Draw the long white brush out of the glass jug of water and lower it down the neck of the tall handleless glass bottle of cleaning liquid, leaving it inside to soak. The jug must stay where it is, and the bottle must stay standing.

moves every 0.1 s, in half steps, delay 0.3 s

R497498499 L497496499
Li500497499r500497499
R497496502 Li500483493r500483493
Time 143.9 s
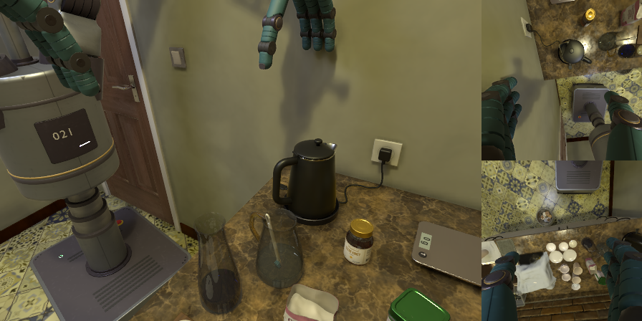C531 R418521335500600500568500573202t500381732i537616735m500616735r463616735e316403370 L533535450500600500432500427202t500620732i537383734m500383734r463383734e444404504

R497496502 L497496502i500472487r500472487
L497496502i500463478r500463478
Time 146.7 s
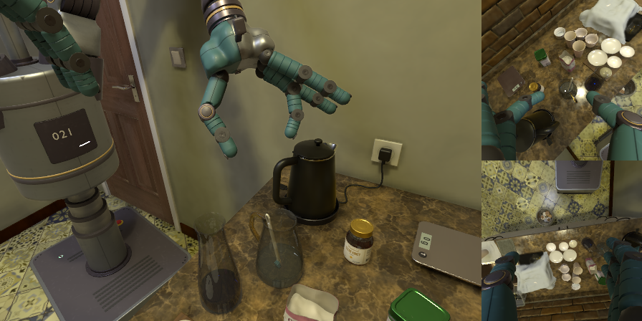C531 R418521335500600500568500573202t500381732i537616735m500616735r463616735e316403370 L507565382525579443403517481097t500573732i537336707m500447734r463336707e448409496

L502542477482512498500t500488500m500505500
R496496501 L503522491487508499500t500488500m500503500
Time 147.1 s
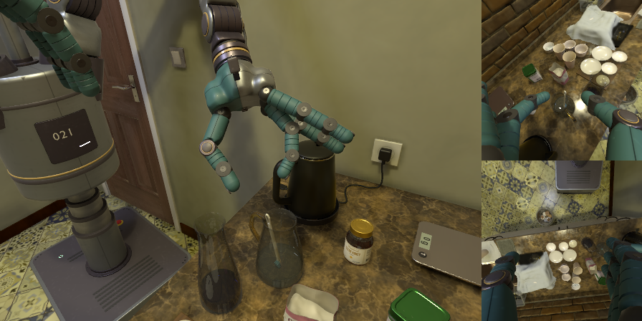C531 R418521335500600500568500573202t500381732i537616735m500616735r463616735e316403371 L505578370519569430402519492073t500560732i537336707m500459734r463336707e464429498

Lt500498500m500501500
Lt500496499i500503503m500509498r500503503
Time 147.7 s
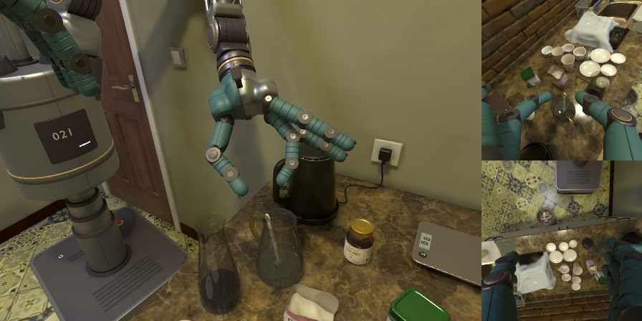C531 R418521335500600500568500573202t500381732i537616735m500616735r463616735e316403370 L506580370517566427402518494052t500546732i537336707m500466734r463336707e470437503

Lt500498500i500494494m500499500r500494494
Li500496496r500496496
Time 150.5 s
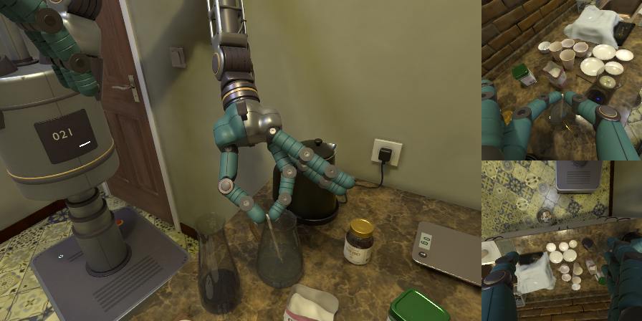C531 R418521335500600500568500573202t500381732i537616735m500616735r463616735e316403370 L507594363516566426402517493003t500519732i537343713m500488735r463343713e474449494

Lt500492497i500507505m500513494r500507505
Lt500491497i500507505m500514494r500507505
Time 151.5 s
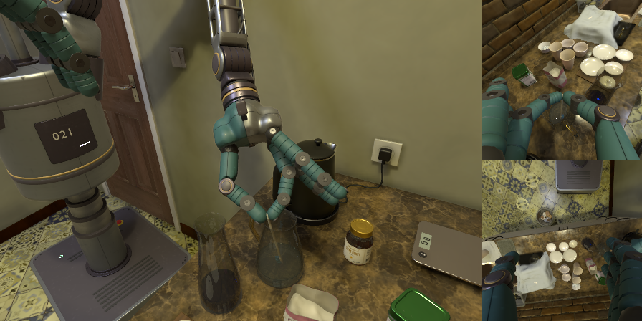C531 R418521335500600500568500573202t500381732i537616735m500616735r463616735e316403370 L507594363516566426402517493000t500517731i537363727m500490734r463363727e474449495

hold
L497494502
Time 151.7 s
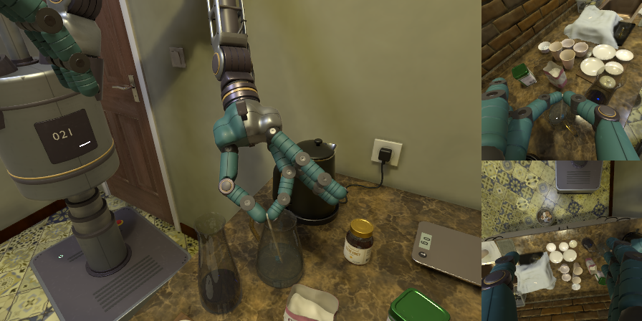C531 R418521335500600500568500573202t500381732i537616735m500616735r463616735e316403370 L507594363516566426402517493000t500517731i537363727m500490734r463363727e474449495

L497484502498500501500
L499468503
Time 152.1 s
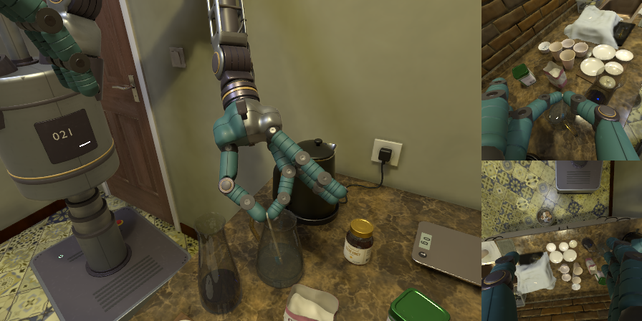C531 R418521335500600500568500573202t500381732i537616735m500616735r463616735e316403370 L507594363516566426402517493000t500517731i537363727m500490734r463363727e474449495

L513418516489500509500e522526605
R499496503 L513424516488502511500e527552616
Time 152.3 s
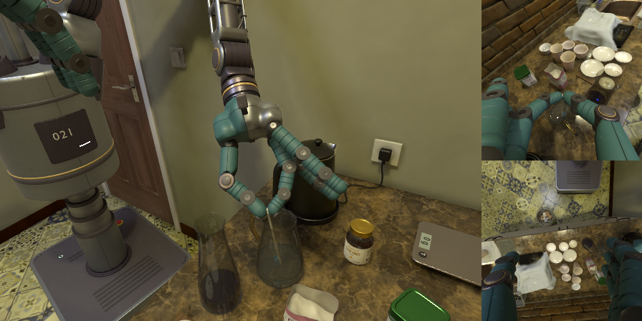C531 R418521335500600500568500573202t500381732i537616735m500616735r463616735e316403370 L507590364516565426402516493000t500517731i537363727m500490734r463363727e474448496

L516428516486502512500
R499496506 L500502507500500500500
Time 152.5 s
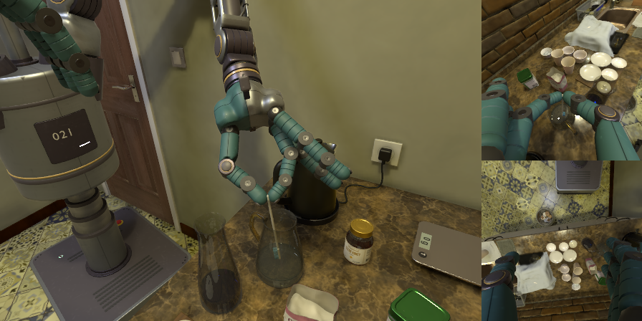C531 R418521335500600500568500573202t500381732i537616735m500616735r463616735e316403370 L508582365514563424401513492000t500517731i537363727m500490734r463363727e475446504

R504494509 L502494506
hold
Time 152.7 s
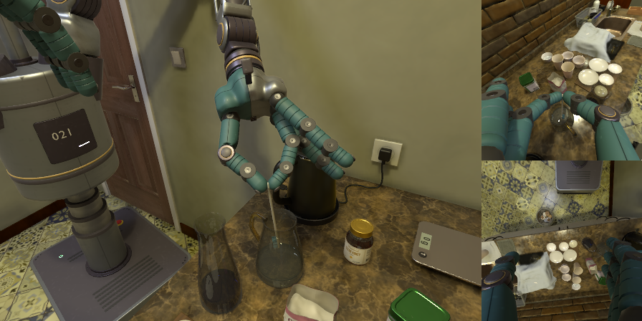C531 R417521334500600500569500573202t500381732i537616735m500616735r463616735e316403371 L507577364513563423401511493000t500517731i537363727m500490734r463363727e476447512

R496498501
L500496500
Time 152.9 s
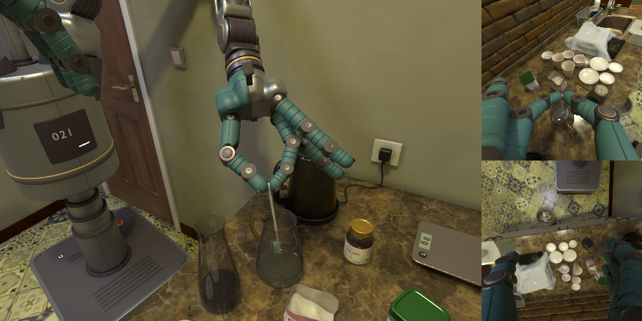C531 R418521335500600500568500573202t500381732i537616735m500616735r463616735e316403370 L508577365513562423401512492000t500517731i537363727m500490734r463363727e476447512

R498496504 L502498506
L498482501499496498500
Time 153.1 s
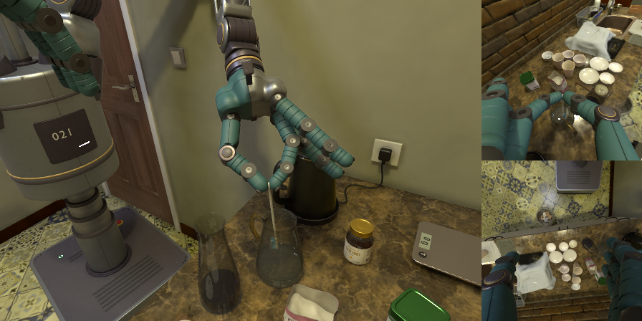C531 R418521335500600500568500573202t500381732i537617735m500617735r463617735e317403370 L508577365513562423401512492000t500517731i537363727m500490734r463363727e476446512

L503474512500488500500
L498440497498484501500
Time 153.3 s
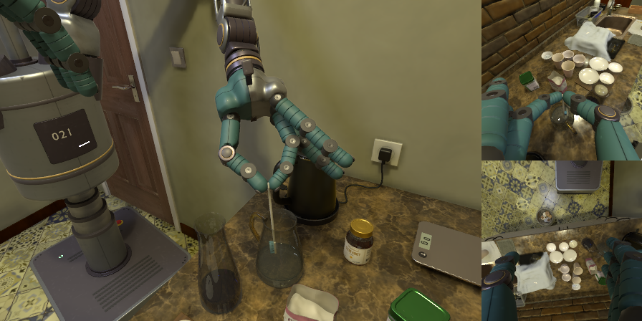C531 R418521335500600500568500573202t500381732i537617735m500617735r463617735e316403370 L508577365513562423401512493000t500517731i537363727m500490734r463363727e476447512

L497420492501478502500e439404442
L497402492501476502500e429398449
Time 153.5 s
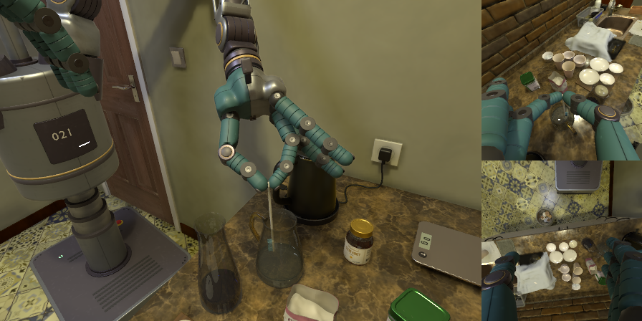C531 R418521335500600500568500573202t500381732i537617735m500617735r463617735e316403370 L508576365515562423401512491000t500517731i537363728m500490734r463363728e475445511

L498394497498478501500
L496392501497484502500
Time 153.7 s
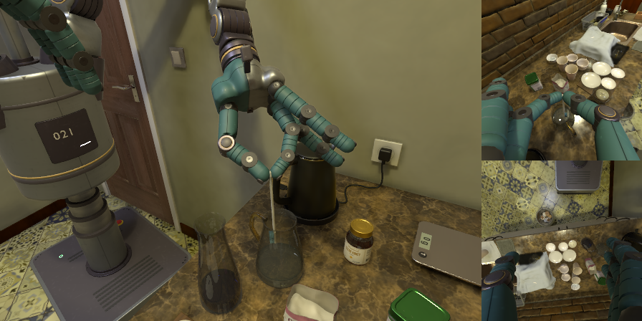C531 R419521336500600500568500573202t500381732i537617735m500617735r463617735e316403371 L509569365519561423402511484000t500517731i537363728m500490734r463363728e471437507

R501496504 L484396501495490503500
L466404496493494504500
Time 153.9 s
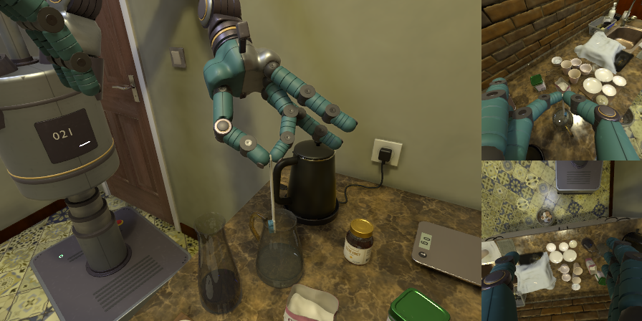C531 R418521335500600500568500573202t500381732i537617735m500617735r463617735e317403371 L509559365526561425404510475000t500517731i537363728m500490734r463363728e464426503

L444416485492498506500
L423442475491500504500
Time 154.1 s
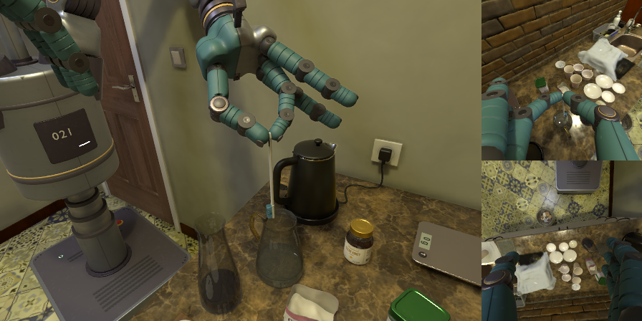C531 R418521335500600500569500573202t500381732i537617735m500617735r463617735e316403370 L508549365529560425405508470000t500517731i537363728m500490734r463363728e457418502

L411466468491502504500
L407490466493502504500
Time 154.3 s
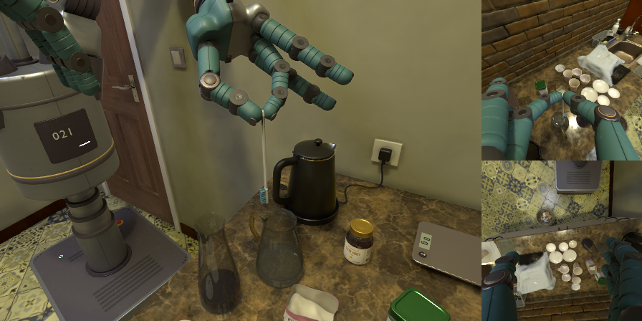C531 R418521335500600500569500573202t500381732i537617735m500617735r463617735e316403370 L504539364529558424405506468000t500517731i537363728m500490734r463363728e452411505

L414500466495502503500
R498496501 L432504474497502502500
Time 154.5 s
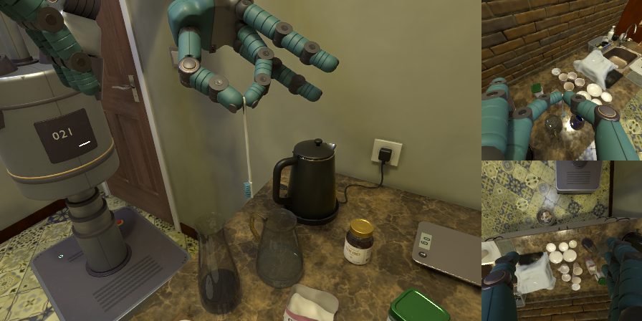C531 R418521335500600500568500573202t500381732i537617735m500617735r463617735e317403370 L496534361528557423405503468000t500517731i537363728m500490734r463363728e448407505

L454504482
L477500491
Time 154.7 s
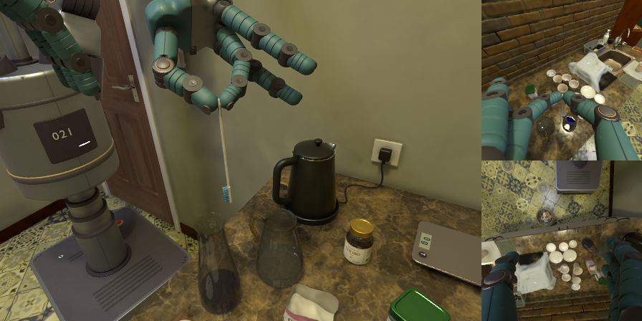C531 R418521335500600500568500573202t500381732i537617735m500617735r463617735e317403370 L487534358527555421405501468000t500517731i537363728m500490734r463363728e445405503

hold
hold
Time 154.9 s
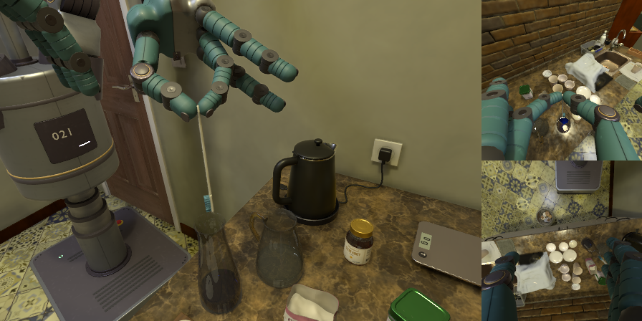C531 R418521335500600500568500573202t500381732i537617735m500617735r463617735e317403370 L481535355527554421405500468000t500517731i537363728m500490734r463363728e443404499

hold
L504508499
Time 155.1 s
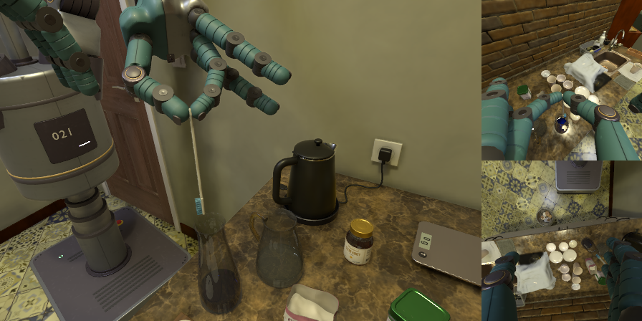C531 R418521335500600500568500573202t500381732i537617735m500617735r463617735e317403370 L479535354527554421405500468000t500517731i537363728m500490734r463363728e442404497

L508526497e517522474
L508554497e529538464
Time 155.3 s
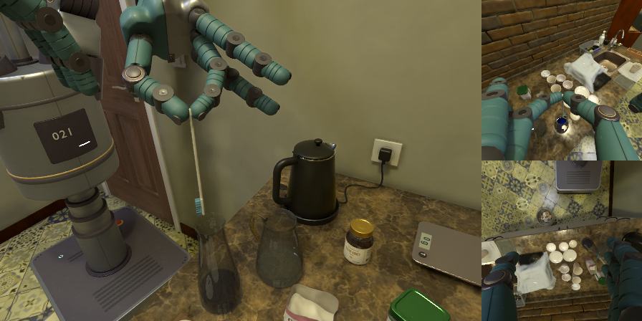C531 R418521335500600500568500573202t500381732i537617735m500617735r463617735e316403370 L479535354527554420405500468000t500517731i537363728m500490734r463363728e442404497

L503572501e540550459
L498586504e546560457
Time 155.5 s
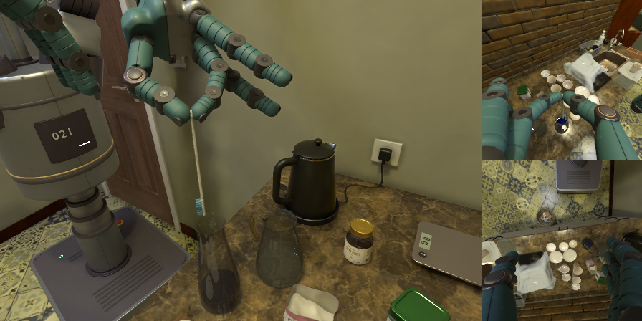C531 R418521335500600500569500573202t500381732i537617735m500617735r463617735e316403370 L479536354526555421405500468000t500517731i537363728m500490734r463363728e443405497

L494588506e546564457
L494590509500498500500e544568458
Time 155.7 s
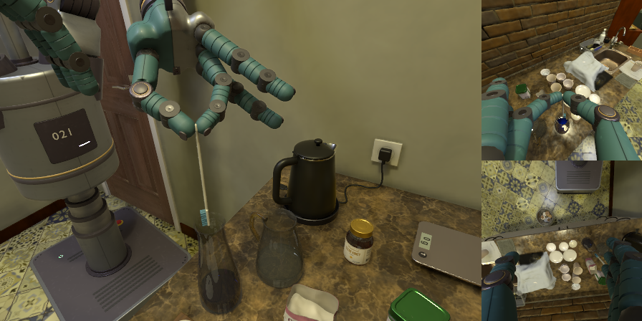C531 R418521335500600500568500573202t500381732i537617735m500617735r463617735e316403370 L480543353526555421405500469000t500517731i537363728m500490734r463363728e445408494

L493588507e543570459
L493588507e540572459
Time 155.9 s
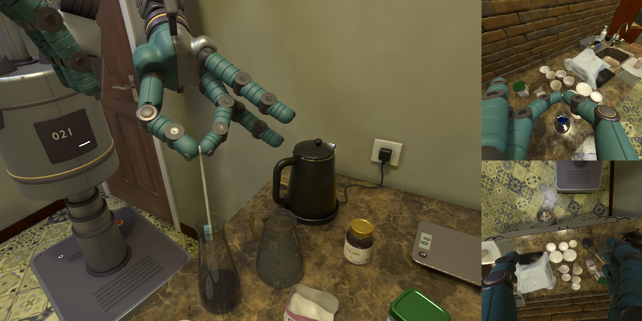C531 R418521335500600500568500573202t500381732i537617735m500617735r463617735e316403370 L480553353526555420405500469000t500517731i537363728m500490734r463363728e450413490

L493586507e537572461
L494570506e528560469
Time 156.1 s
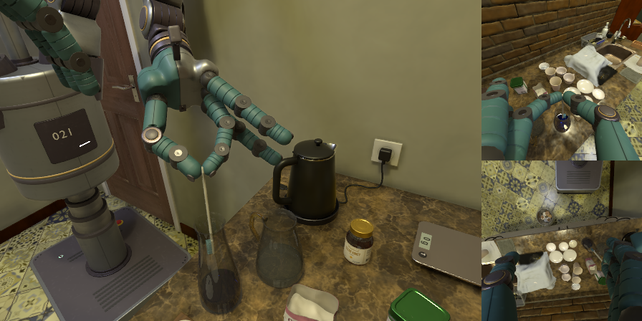C531 R418521335500600500568500573202t500381732i537617735m500617735r463617735e316403371 L480562354527554420405500468000t500517731i537363728m500490734r463363728e454420486

L498552504
L499534503
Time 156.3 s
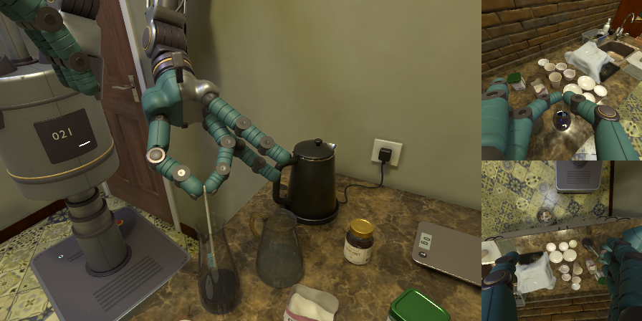C531 R418521335500600500568500573202t500381732i537617735m500617735r463617735e316403371 L479572354527554421405500468000t500517731i537363728m500490734r463363728e458427482

L498522504
L498510504
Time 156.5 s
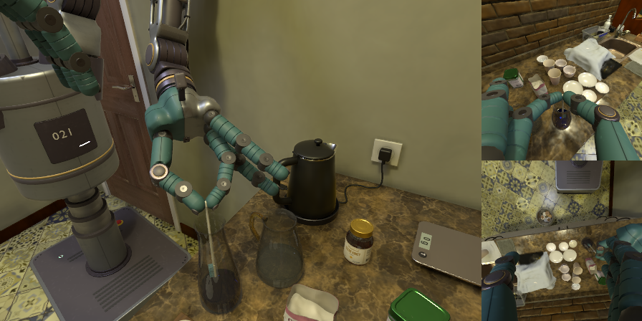C531 R418521335500600500568500573202t500381732i537617735m500617735r463617735e316403371 L479579354527554420405500468000t500517731i537363728m500490734r463363728e461433479

hold
hold
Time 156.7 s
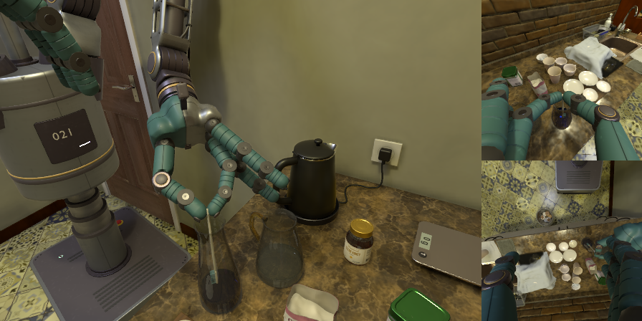C531 R418521335500600500568500573202t500381732i537617735m500617735r463617735e316403371 L479583354527554420405500468000t500517731i537363728m500490734r463363728e463437477

L498496501t500494498i500496498m500511496r500496498
Lt500498499i500498499m500504498r500498499
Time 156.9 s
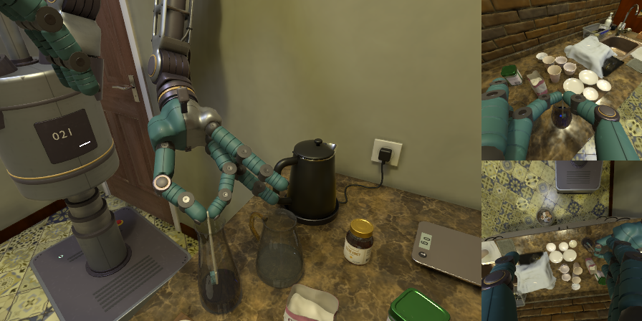C531 R418521335500600500568500573202t500381732i537617735m500617735r463617735e316403371 L479584355527554420405500468000t500517731i537363728m500490734r463363728e463438477

Lt500501500i500499500m500499500r500499500
Lt500501500i500502501m500499500r500502501
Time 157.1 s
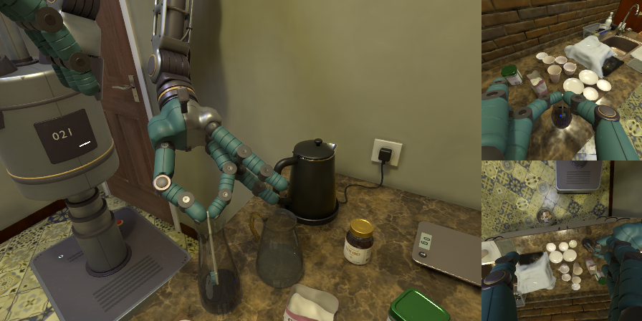C531 R418521335500600500568500573202t500381732i537617735m500617735r463617735e316403371 L479584355527555421405500468000t500517731i537363728m500490734r463363728e463438477

Lt500502500m500498500
Lt500502500
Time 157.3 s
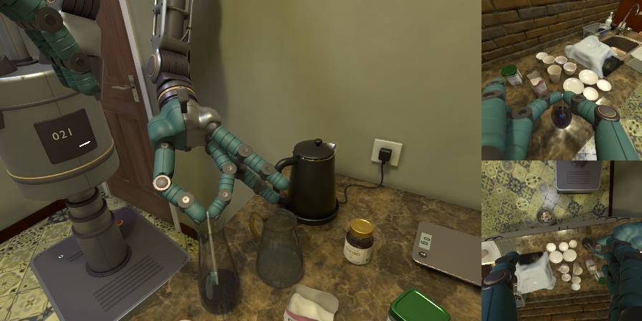C531 R418521335500600500568500573202t500381732i537617735m500617735r463617735e316403371 L479584355527555421405500468000t500517731i537361726m500489734r463361726e463438476

Lt500504500i500497498m500495500r500497498
Li500496497r500496497
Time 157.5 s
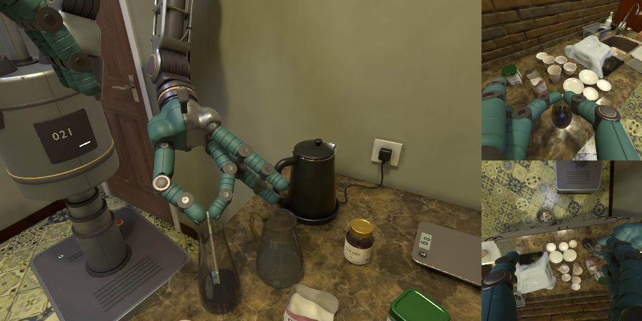C531 R418521335500600500568500573202t500381732i537617735m500617735r463617735e316403371 L479584355527555421405500468002t500518731i537363728m500488734r463363728e463438476

Lt500502500i500485489m500495500r500485489
Li500482487r500482487
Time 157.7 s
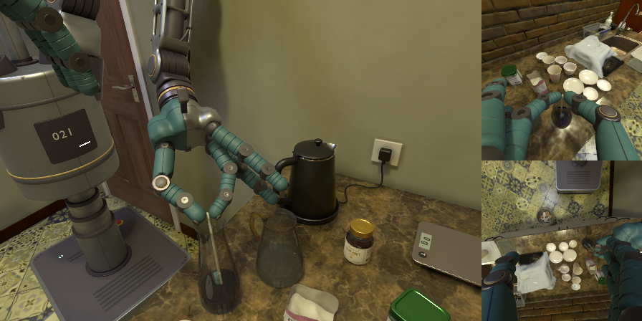C531 R418521335500600500568500573202t500381732i537617735m500617735r463617735e316403371 L479584355527555421405500468004t500520731i537363727m500487734r463363727e463438476

Li500481486m500498500r500481486
Li500487490r500487490
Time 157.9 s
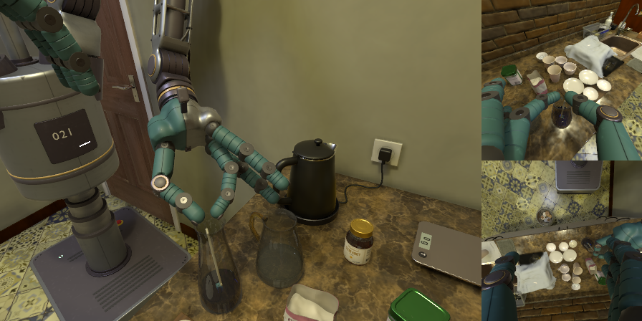C531 R418521335500600500568500573202t500381732i537617735m500617735r463617735e316403371 L479584355527555421405500468010t500522731i537360725m500484734r463360725e463438476

Li500493493r500493493
Li500497497r500497497
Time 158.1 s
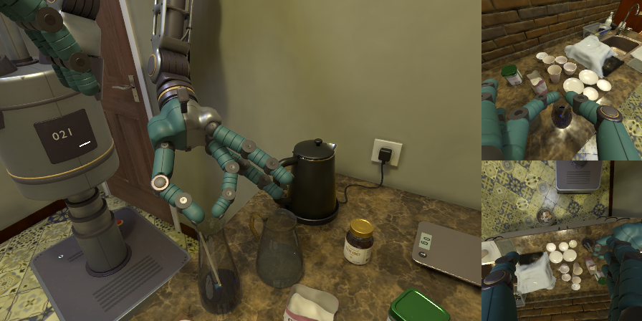C531 R418521335500600500568500573202t500381732i537617735m500617735r463617735e316403371 L479584355527555421405500468012t500522731i537347716m500482734r463347716e463438476

Li500496496r500496496
Li500496496r500496496
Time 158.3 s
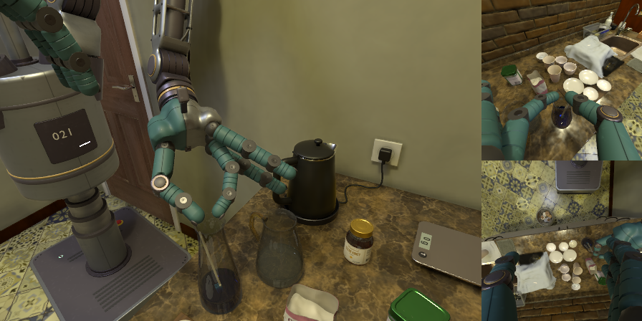C531 R418521335500600500568500573202t500381732i537617735m500617735r463617735e316403371 L479584355527555421405500468012t500522731i537339709m500481734r463339709e463438476

L498494501i500494494r500494494
L499484503i500494494r500494494
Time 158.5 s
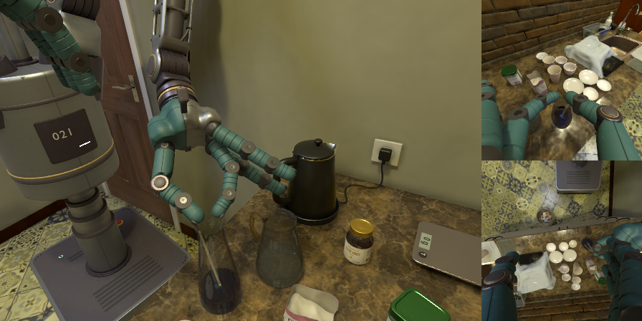C531 R418521335500600500568500573202t500381732i537617735m500617735r463617735e316403371 L479584355527555421405500468012t500522731i537341712m500481734r463341712e463438476

L499470506i500496496r500496496
L495450511
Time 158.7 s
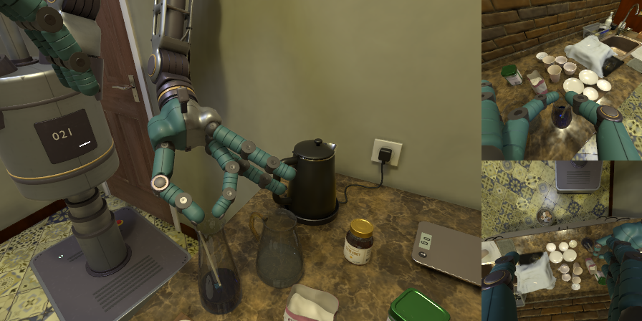C531 R418521335500600500568500573202t500381732i537617735m500617735r463617735e316403371 L479584355527555421405500468012t500522731i537341712m500481734r463341712e463438476

L491434518t500503500m500496500
L490426528t500509500i500496496m500491500r500496496
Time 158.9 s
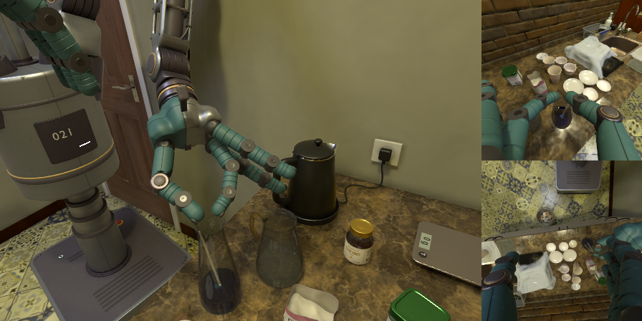C531 R418521335500600500568500573202t500381732i537617735m500617735r463617735e316403371 L479582355527555421405500468012t500522731i537342712m500481734r463342712e463437477

L487430538t500514500i500492493m500486500r500492493
L484436544t500516500m500485500
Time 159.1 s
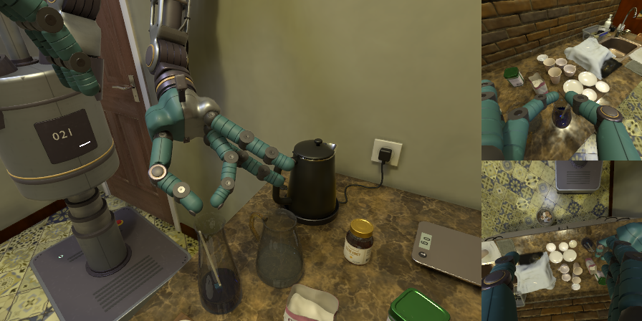C531 R418521335500600500568500573202t500381732i537617735m500617735r463617735e316403371 L479577356527554421405500468013t500522731i537343713m500481734r463344713e462434479

L483446547
L486460541i500494495m500494500r500494495
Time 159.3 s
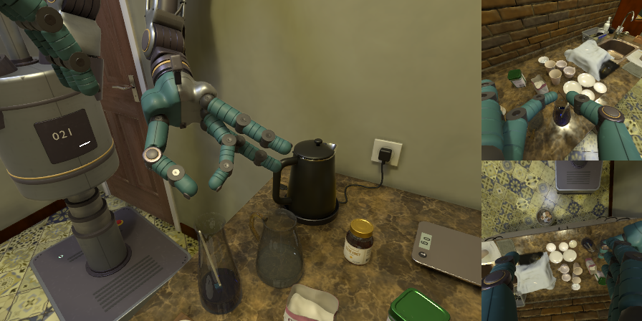C531 R418521335500600500568500573202t500381732i537617735m500617735r463617735e316403370 L478570359527555421405500468023t500527731i537345714m500476734r463345714e459427483

L488474529
L493488514i500498498r500498498
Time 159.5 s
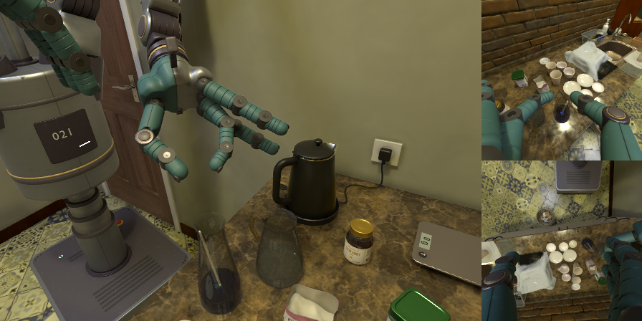C531 R418521335500600500568500573202t500381732i537617735m500617735r463617735e316403370 L476563364527555421405500468042t500537732i537339710m500466734r463339710e456421488

hold
hold
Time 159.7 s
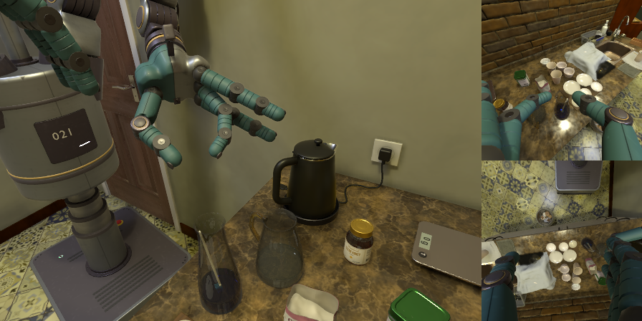C531 R418521335500600500568500573202t500381732i537617735m500617735r463617735e316403370 L475560368527555421405500468049t500540732i537337708m500463734r463337708e454416493

hold
L498496504
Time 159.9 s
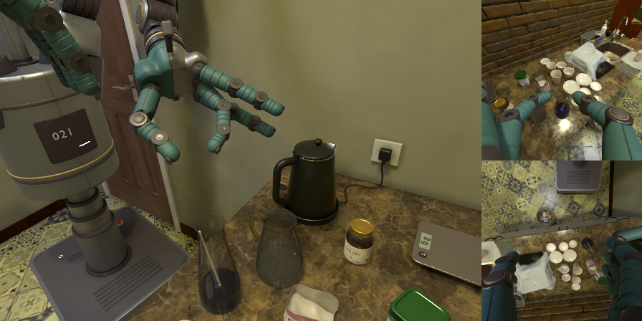C531 R418521335500600500568500573202t500381732i537617735m500617735r463617735e317403370 L474559369527555421405500468050t500541732i537336706m500462734r463336706e453415495

hold
hold
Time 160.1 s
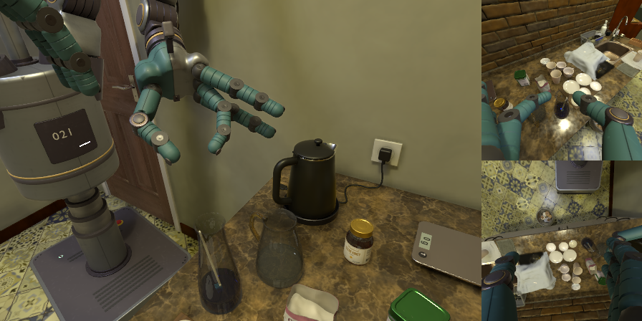C531 R418521335500600500568500573202t500381732i537617735m500617735r463617735e317403370 L474559369527555421405500468050t500541732i537336706m500462734r463336706e453415495

hold
hold
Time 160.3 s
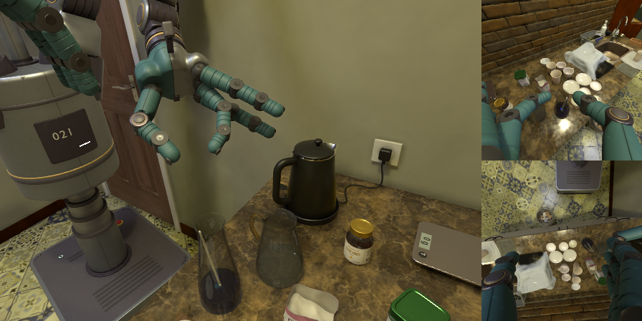C531 R418521335500600500568500573202t500381732i537617735m500617735r463617735e317403370 L474559369527555421405500468050t500541732i537336706m500462734r463336706e453415495

hold
hold
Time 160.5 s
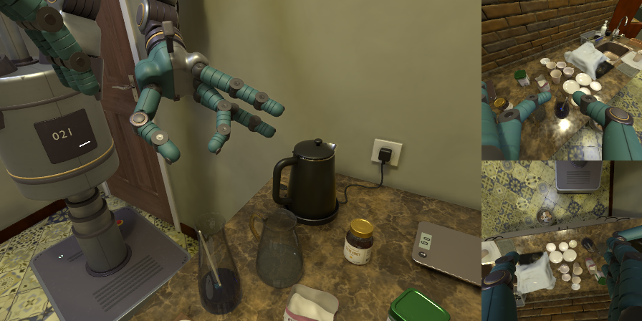C531 R418521335500600500568500573202t500381732i537617735m500617735r463617735e316403370 L474559369527555421405500468050t500541732i537336706m500462734r463336706e453415495

hold
hold
